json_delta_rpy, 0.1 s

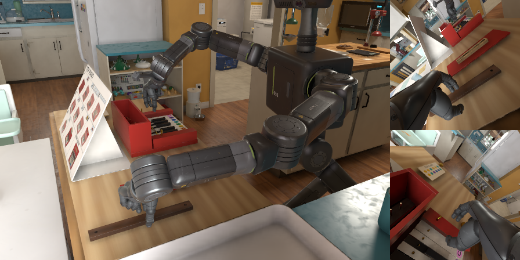R 536 -282 951, -2 -2 -100, 31 -95 1, 44, tips 15 17 124, 23 76 126, 6 76 125, -10 40 66, -21 39 60. L 607 360 909, 2 -8 -100, -24 97 -9, 37, tips 15 -21 124, 24 -72 125, 6 -73 125, -10 -40 66, -21 -39 60. Base. Camera 617 968 1416, -19 -89 -42, -98 21 1

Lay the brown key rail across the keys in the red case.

{"right": {"position": {"x": -0.4, "y": -0.4, "z": 0.3}, "grip": 0.46}, "left": {"position": {"x": 0.0, "y": -0.9, "z": 0.1}}}
